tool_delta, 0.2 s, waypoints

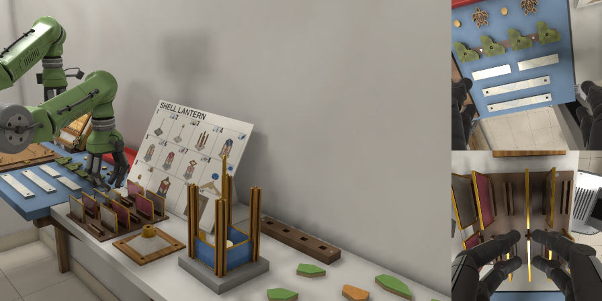R -305 457 1143, 2 100 1, -75 2 -67, 13, tips 18 -15 147, 18 14 147, -18 14 147, -18 -14 146. L -520 338 1403, 0 100 0, 47 0 -88, 126, tips 18 74 147, 18 -74 147, -18 -74 147, -18 74 147. Base. Camera 561, 0 30 95, 100 -1 0

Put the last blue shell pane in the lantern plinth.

R463501516498498499501t500499499i500500500m500500500r500499500 L500500500500500500500 B500500500
